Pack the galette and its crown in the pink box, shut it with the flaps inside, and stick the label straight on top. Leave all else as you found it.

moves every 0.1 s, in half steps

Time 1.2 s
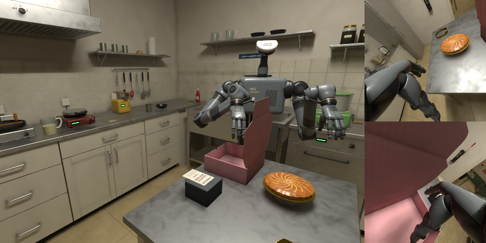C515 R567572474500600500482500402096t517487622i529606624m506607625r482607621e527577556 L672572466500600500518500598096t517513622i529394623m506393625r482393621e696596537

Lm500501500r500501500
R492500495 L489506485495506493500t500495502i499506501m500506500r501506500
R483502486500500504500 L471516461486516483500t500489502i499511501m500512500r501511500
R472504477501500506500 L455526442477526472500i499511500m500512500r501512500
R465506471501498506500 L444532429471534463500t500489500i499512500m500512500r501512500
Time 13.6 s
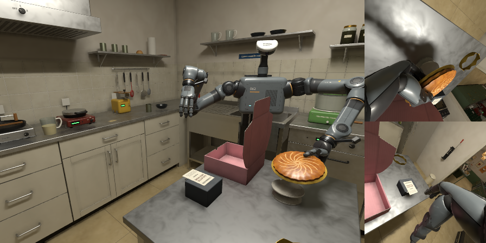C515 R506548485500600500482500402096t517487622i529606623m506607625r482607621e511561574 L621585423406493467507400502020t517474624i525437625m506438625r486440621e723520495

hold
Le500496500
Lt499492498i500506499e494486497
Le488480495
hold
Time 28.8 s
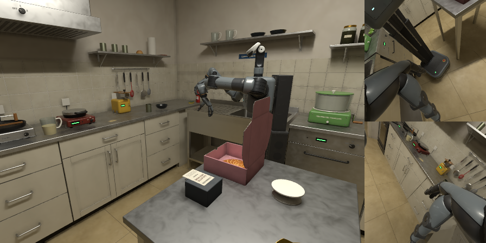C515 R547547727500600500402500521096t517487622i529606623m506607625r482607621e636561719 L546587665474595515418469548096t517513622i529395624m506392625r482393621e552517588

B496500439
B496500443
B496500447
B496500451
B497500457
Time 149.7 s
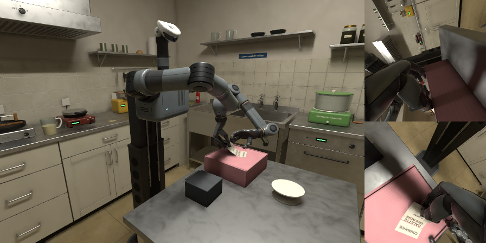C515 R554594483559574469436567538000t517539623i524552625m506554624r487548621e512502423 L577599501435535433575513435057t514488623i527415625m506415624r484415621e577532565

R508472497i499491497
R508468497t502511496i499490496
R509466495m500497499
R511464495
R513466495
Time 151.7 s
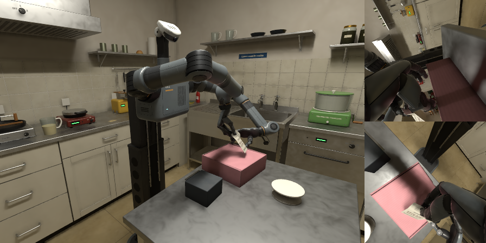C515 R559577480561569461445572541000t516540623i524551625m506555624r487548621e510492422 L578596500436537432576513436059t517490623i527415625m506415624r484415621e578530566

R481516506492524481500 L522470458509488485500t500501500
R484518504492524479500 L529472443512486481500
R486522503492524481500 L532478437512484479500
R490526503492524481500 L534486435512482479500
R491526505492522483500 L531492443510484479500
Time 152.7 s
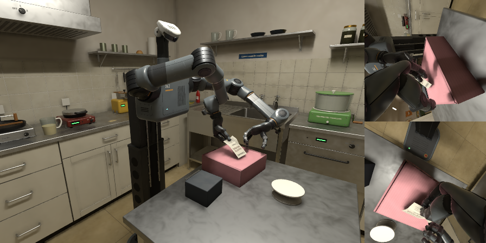C515 R554586481559546434481588544000t517540623i524551625m506555624r487548621e515489438 L590590477465561429589498454060t517491623i527415625m506415624r484415621e581523559

L500500500
R500500502500500500500
L500500500502500500500
hold
hold
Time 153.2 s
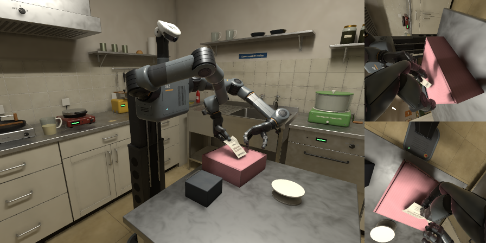C515 R554586481559546433481588544000t517540623i524551625m506555624r487548621e515489438 L590590477465562430589499454060t517491623i527415625m506415624r484415621e581523559

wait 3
R498498500
hold
Rt504511497i499490496
hold
hold
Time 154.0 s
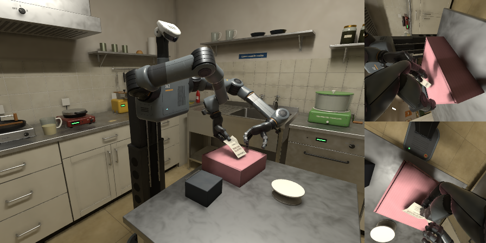C515 R554585481559546433481588544000t517540623i524551625m506555624r487548621e515489438 L590590477465562430589499454060t517491623i527415625m506415624r484415621e581523559

R500504496 L498500498
R501510492500498500500 L496500498
R501516494504498504500 L491500493
R500520498507500507500 L485500487
R498522500511500509500 L478500478e503496492
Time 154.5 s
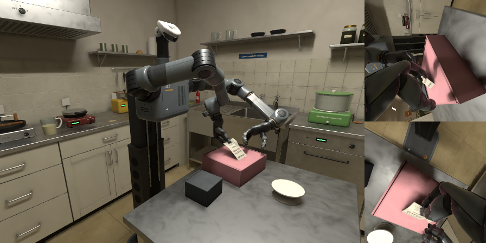C515 R554589480558549435479586546000t517540623i524551625m506555624r487548621e515491436 L588590475465562430589499454060t517491623i527415625m506415624r484415621e581523559

R496524502513500511500 L472502473498500500500e503494492
R498526502515500513500 L465508469e501504492
R498524502517500514500 L463512468
R500520500515500513500 L467512471500498500500
R500518498513500511500 L470514473
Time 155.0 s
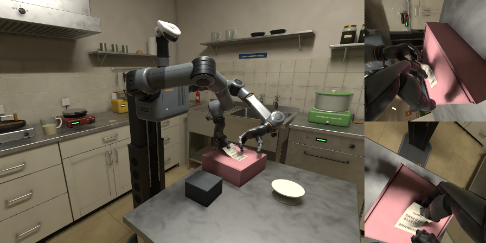C515 R553596481551564443469576558000t517540623i524551625m506555624r487548621e514498429 L580592467465561429589498455060t517491623i527415625m506415624r484415621e581524556

R500512498509500507500 L478512480
R500504500506500505500 L487508489
R500502500 L494504495
L496502500
hold
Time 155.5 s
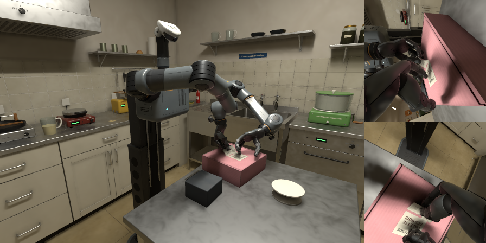C515 R553598481548569446466571561000t517540623i524551625m506555624r487548621e514501426 L576595464465561429589498455060t517491623i527415625m506415624r484415621e581526555

L500500500
hold
hold
L500506500
L498512500
L498512500
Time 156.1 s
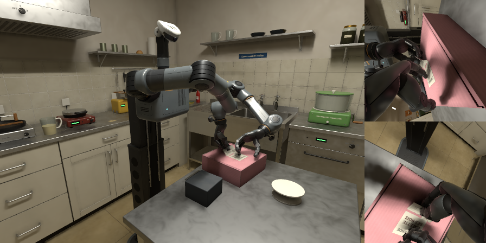C515 R553598481548569446466571561000t517540623i524551625m506555624r487548621e514501426 L576596464465561429589498455060t517491623i527415625m506415624r484415621e581526554

L500510500
L500508500
L500510500
hold
hold
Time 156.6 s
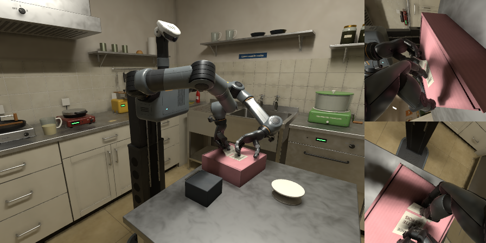C515 R553598481548569446466571561000t517540624i524551625m506555624r487548621e514501426 L576597464465561429589499455060t517491623i527415625m506415624r484415621e581527554

hold
R500496498t501505498i500494498m500498499
Rt500501500i500500501m500499500 L500510500498500498500
R500494498t500499500i500501500m500501500r500501500
hold
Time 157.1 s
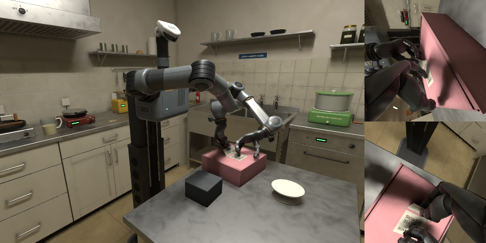C515 R553597481548569446466571561000t517538624i524552625m506556625r487548621e514501426 L576597464464560429589500455060t517491623i527415625m506415624r484415621e581528554

R498496500498500500500i500504501m500501500r500502500
R494496503498500498500t501502500i500501500m500499500r500499500
R489494509496500498500t501496500i501507500m500505500r500505500
R487494513496500498500t500498500i501505498m500502499
R484492517496500496500t500493500i501512498m500507499r499512500
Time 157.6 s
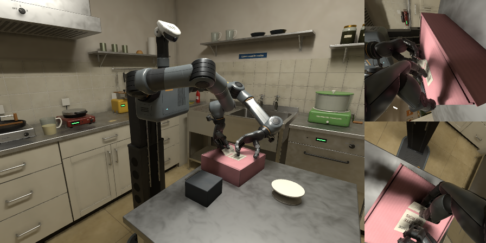C515 R552596482550566444468574559008t517536624i525559625m506562626r487553621e514499428 L576597464464560429589500455062t517491623i527411625m506415624r484415621e581528554

R484490519t500498500i501507497m500502499r499507500 Li500505500
R484486523498498498500t500494500i501510497m500505498r499508500 Li499507500
R482484522498498498500i500502500m500502497r500505500 Li499509500
R484484521498498498500t500491500i500504502m500506496r499509500 Li499510500
R486486519498500498500t500488500i501506502m500509496r499512500 Li499511500
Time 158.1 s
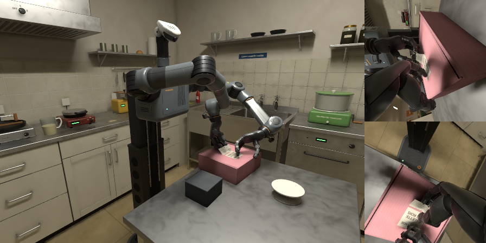C515 R548594485551563442470577556029t517527624i526570624m506574625r486567621e515497432 L576597464464560429589500454062t517491623i527411624m506415624r484415621e581528553

R491490515500500498500i501506501m500508497r499510500 Li499511500
Ri500504500m500506498 Li499510500
R497496508m500500501
Rm500496502 Li499509501
Rm500494502 Li499509501
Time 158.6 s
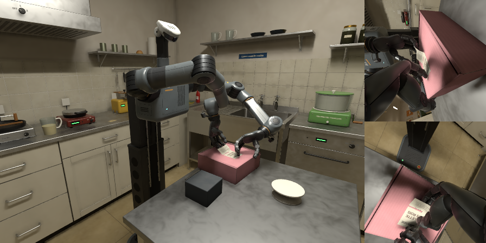C515 R548593486552562441470577556042t517519624i526576625m506578624r485574621e515496433 L576597464464560429589500455060t517491623i527415625m506415624r484415621e581528554

Rm500495501
Ri500499500m500496500
Rm500499500
R504500496502498502500
R507500495507498509500 Li500505500
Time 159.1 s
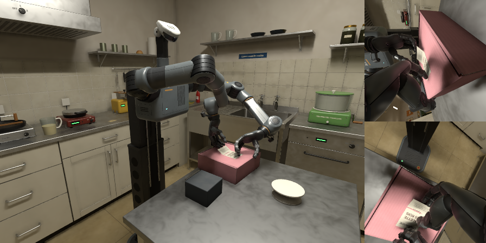C515 R547592487552564443468576557039t517519624i526575625m506574625r485574621e515496433 L575597464464560429589500455059t517491623i527417625m506415624r484415621e581528554

R509502491517498516500m500501500 Li500504500
R511502489524496524500
R511502487529494529500r500501500 L507510495
R511504487531494531500 Li500503499
R511506489531494533500t500499500 L507510495
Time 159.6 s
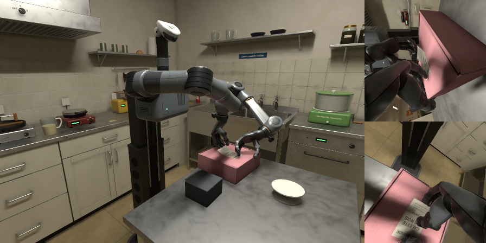C515 R549593485534587464450549571040t517519624i526575625m506575625r485575621e510506418 L576597464464560429589500455060t517491623i527415625m506415624r484415621e581528553

R513508489531492533500 L509510493i500504500
R513510489531492531500i500501500 L509510493
R511510491533494531500 L509510491
R511510491531494531500m500501500r500501500 L511510489i499507500
R509512491527494531500 L511510489i499508500
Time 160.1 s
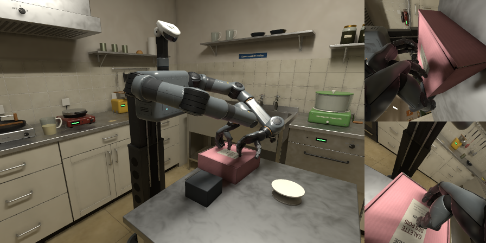C515 R551596484507600495436508576041t517518624i526576625m506576625r485576621e506523413 L577597462464560429589500454061t517491623i527414625m506415624r484415621e581528551

R509512495526494527500 L509510491
R506510497520496520500 L507510493i499508500
R504508496515498515500 L507510495
R504504496507498509500 L507510495
Li499509500
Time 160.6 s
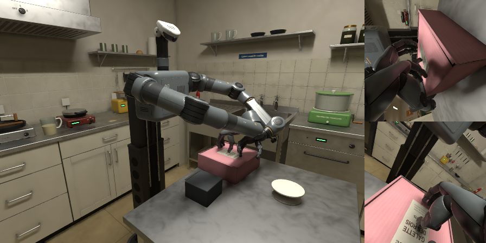C515 R551597484492599510434487574041t517518624i526576625m506576625r485576621e506532417 L578597461464560429589500454061t517491623i527413625m506415624r484415621e581529550

R502502498500500500500
hold
Li499510500
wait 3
R504502496 Li499509500
hold
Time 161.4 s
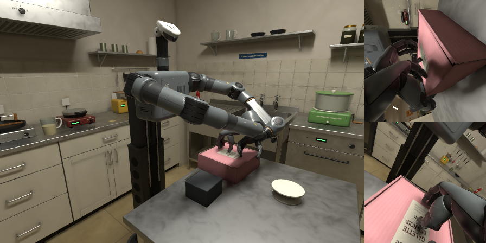C515 R551598484492599510434488574041t517518624i526576625m506576625r485576621e506532417 L578597461464560429589500454060t517491623i527415625m506415624r484415621e581529550

Li499509500
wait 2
R504502498
R504504498
R502504498
R502506498
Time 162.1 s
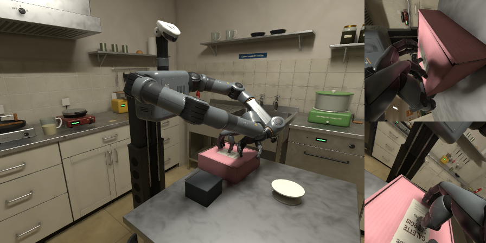C515 R551598484492599510434488574041t517518624i526576625m506576625r485576621e506532417 L578597461464560429589500454059t517491623i527416625m506415624r484415621e581529550

R506506503 Li499508500
R513506511t500499500
R520506520t499499500
R522504526t498499500 L506510497i499507500
R511504531t497498500 Li499506500
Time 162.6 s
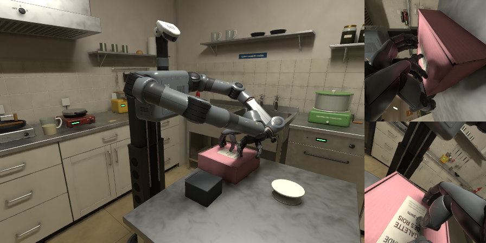C515 R555598489492599509434488574041t518518624i526576625m506576625r485576621e509533422 L578597461464560429589500454059t517491623i527416625m506415624r484415621e581529550

R495502534
R481502530
R471500527
R467500509 Li499506499
R463502486t501501500
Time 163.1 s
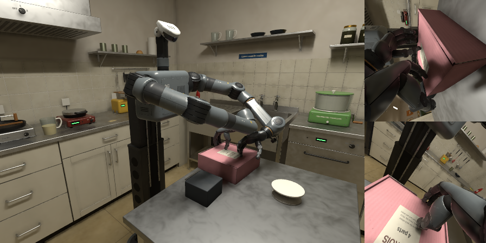C515 R547598495492599509434488574043t516516624i526576625m506576625r485576621e508533421 L578597461464560429589500455059t517491623i527416625m506415624r484415621e581529550

R463502470 Li500505499
R465504463 Li500505500
R482504460
R502506462
R517506463
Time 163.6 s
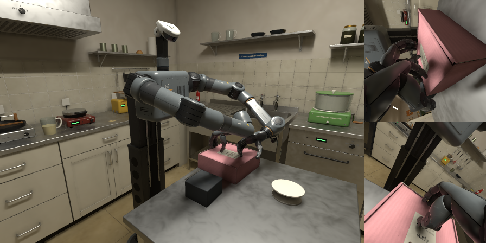C515 R542598485492599510434488574039t516520623i526576625m506576625r485576621e502532412 L578597461464560429589500455059t517491623i527416624m506415624r484415621e581529550

R529508465t501498500
R531508473t501496500
R524508482 Li500505501
R515508489t500492501
Rt499490502
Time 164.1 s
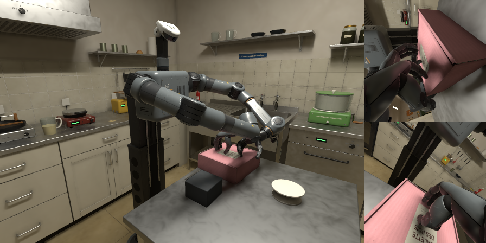C515 R547599481492599510434488574036t518523622i526576625m506576625r485576621e503532412 L578597461464560429589500455059t517491623i527416625m506415624r484415621e581529550

Rt499489502 Li500504500
Rt498488502
Rt498487501 Li500503500
R507504495t498487501 L506508497
R505496492t498487501 L504502496
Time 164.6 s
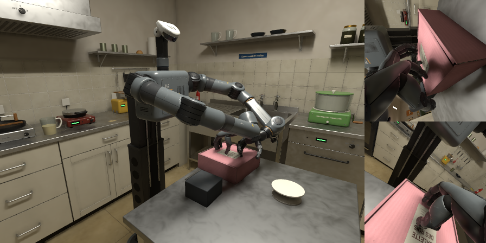C515 R547598480492599509434488574043t517516624i526576625m506576625r485576621e503532412 L578597461464560429589499455059t517491623i527416625m506415624r484415621e581529550

R498484500t498488500i500501500m500501500r500501500 L500494496i500502500
R485472513500500500500t499495500 L494488497
R468468525496500498500t500504499i500501500m500501500r500501500 L482486502i500499499
R452472536494500495500t501507500i500501500 L467492507i500497499
R441482547495498493500t501503500i500499500r500501500 L461502508i500497500
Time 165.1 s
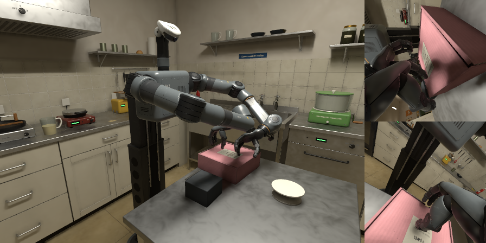C515 R539591486495600506434492574047t516513624i526577625m506577625r485577621e502528409 L573595462465561429589498455059t517491623i527416624m506415624r484415621e581527554

R435494550493498493500t501503500i500501500m500501500 L463512509
R433506550493498493500i500502500r500501500 L477514508
R435516550493498493500m500501500 L493512507
R441528547491498491500m500501500r500501500 L509508513
R452540538491498491500 L524508526e499492510
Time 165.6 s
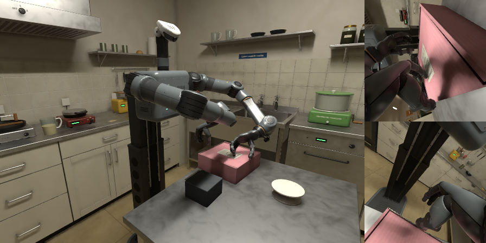C515 R522596499503600497432504573047t517515624i526578625m506578625r485578621e503525410 L570597464465560428589499455060t517491623i527415625m506415624r484415621e581527557

R467550527491498491500t500499500i500501500m500501500r500501500 L537508536
R482556518491498491500r500501500 L543508538
R493552509491498491500i500501500m500501500r500501500 L537502534t500503500i500497500m500497500r500497500
R500546500493500493500r500501500 L526492527i500497500
R505534494496500496500 L522474526t500505500i501494499m500495500r500495500
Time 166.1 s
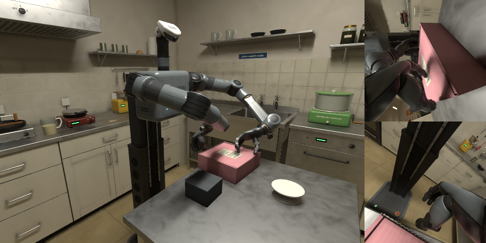C515 R519610502510599489432515572049t517514624i526579625m506580625r484580621e507528416 L579595473465560428589499455065t517494623i527412625m506412624r484412621e580525560

R503520494 L523456532i500496500
R500510496 L532446545t500504500i500497500m500496500r500496500
L543442558t500504500i500498500m500496500r500496500
L550446567t500504500i500497500m500496500
R502500500 L553452573t500505500i500496500m500496500r500496500
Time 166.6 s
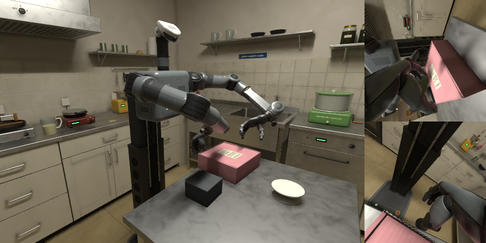C515 R519611501511599489432515572049t517514624i526579625m506580625r484580621e507529416 L590581488466561428589498455077t517500623i528406625m506406624r483406621e578516570

L550462569m500497500
L543472558t500504500i500496500m500496500r500495500e495480516
L532480543t500503500i500496500m500496500
L520488526t500505500i500495500m500495500r500495500
L509496511
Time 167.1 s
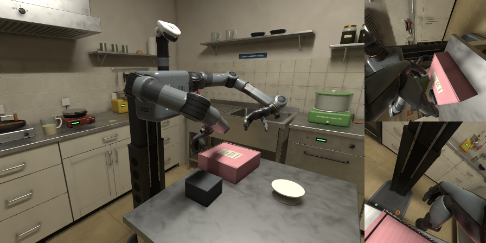C515 R519612501511599489432515572049t517514624i527579625m506580625r484580621e507529416 L599574501465560428589498455092t516508623i529399625m506399624r483399621e576512574

L504500504
hold
hold
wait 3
R498500502
hold
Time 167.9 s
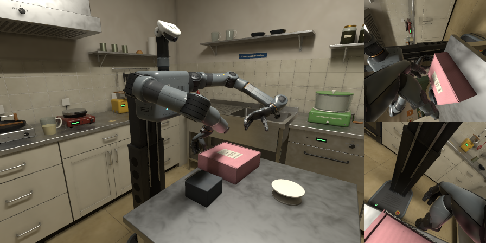C515 R519612501511599489432515572049t517514624i526579625m506580625r484580621e507529416 L599574501465561428589498455094t516509623i529398625m506398624r482398621e576512574

hold
hold
R502498496
R507496495
R511496491
R513496489
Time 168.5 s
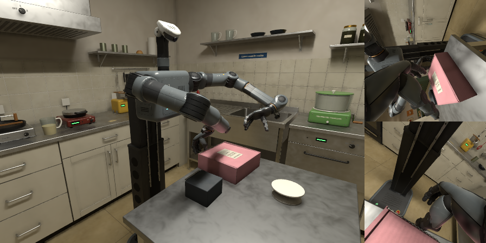C515 R521611500511599489432515572048t517515624i527579625m506580625r484580621e506529416 L599574501465561428589498455094t516509623i529398625m506398624r482398621e576512574

R515498489t500499500
R515500487
R515500487t500498500
R515500487
R515500489t499497500
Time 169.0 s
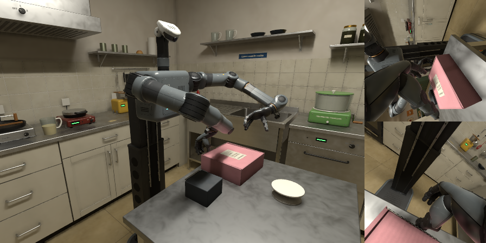C515 R525611497511599489432515572048t517515624i527579625m506580625r484580621e506528415 L599574501465561428589498455094t516509623i529398625m506398624r482398621e576512574

R513500491t499497499
R509500493t499497499
R504500496
Rt500497500
hold
hold
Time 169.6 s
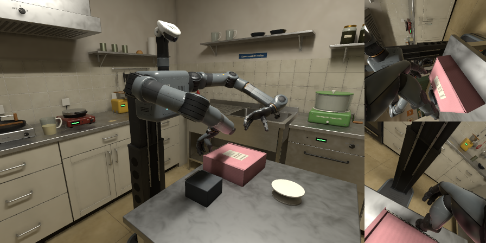C515 R526611496511599489432515572050t517513623i527579625m506580625r484580621e506529414 L599574501465561428589498455094t516509623i529398625m506398624r482398621e576512574

R494496503
R485488507t500496500i500503500m500503500r500503500
R480472504
R476456498t500499500i500503500m500503500
R475438486t500496500i501505500m500505500r500505500
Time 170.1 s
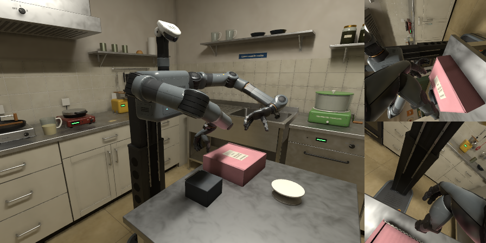C515 R522603496511599489432515572057t517510623i527583625m506583625r484583621e505525412 L599575501465560428589498455094t516509623i529398625m506398624r482398621e576512574

R475424470t500499501i500503500m500503500r500503500
R475418449t500494501i501506500m500506500r499506500
R470418433t500498500i500502500m500502500r500502500
R469426421t500494500i501506500m500506500r499506500
R470436411
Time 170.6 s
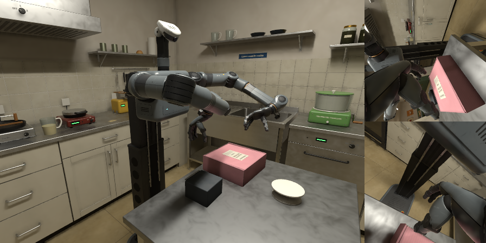C515 R514581479511599490432515572071t517503624i528590625m506590625r484590621e492511397 L599575501465560428589498455094t516509623i529398625m506398624r482398621e576512574

R473448403t500494500i501506500m500507500r499507500
R473460401498500502500m500504500r500503500
R469470401t500495500i501505500m500505500r500505500
R467478404
R468486417t500495500i500505500m500505500r499506500
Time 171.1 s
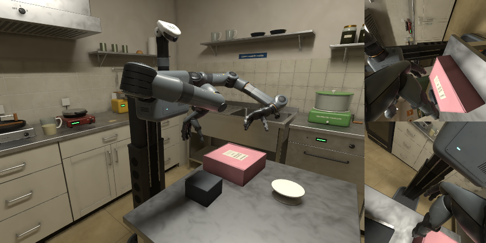C515 R505572453511599489432516572086t516495624i528598625m506598625r483598621e464503384 L599574501465560428589498455094t516509623i529398625m506398624r482398621e576512574

R470492431
R478496452t501495499i500505499m500506500r500505500
R488498473
R495500487
hold
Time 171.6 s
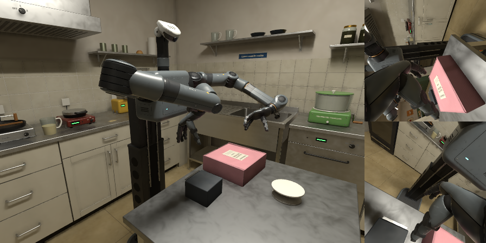C515 R501571444511599489432515572096t517490623i529604624m506604625r482604621e450501382 L599574501465561428589498455094t516509623i529398625m506398624r482398621e576512574

R500500498
hold
R500500500
hold
hold
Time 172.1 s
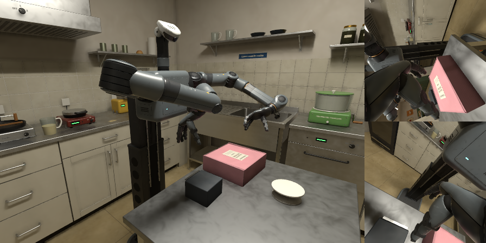C515 R501571444511599489432515572096t517490623i529604624m506604625r482604621e451501382 L599574501465561428589498455094t516509623i529398625m506398624r482398621e576512574

hold
hold
